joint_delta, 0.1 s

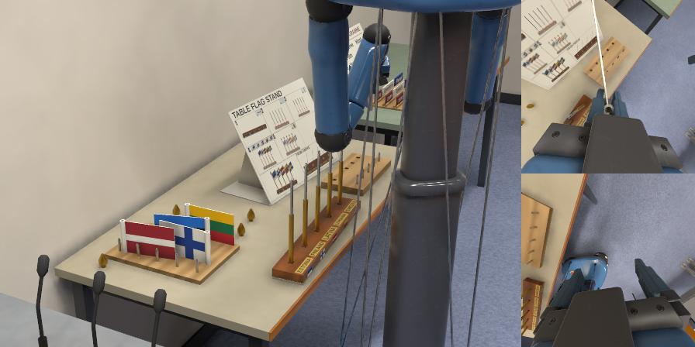R joints 20 21 95 0 -115 -20, 519 -374 1032, 0 0 -100, 0 -100 0, 94. L joints -45 1 140 -18 -112 25, 388 -1 1152, 52 -11 -85, -17 -99 3, 17. Torso joints 817. Base. Camera -1791 710 1865, 90 -15 -40, -17 -99 -1

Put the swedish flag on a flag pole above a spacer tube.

R500499502500499500500 L498499502499500501483 B493494551
